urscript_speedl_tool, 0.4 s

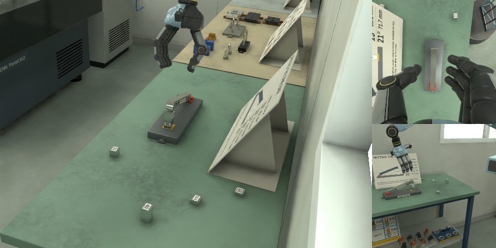R 14 487 1200, -8 96 -28, -95 1 31, 59, tips 0 -42 175, 30 40 178, 0 40 178, -30 40 178. Base. Camera 709, 4 51 86, 100 -8 0

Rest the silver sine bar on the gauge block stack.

halt
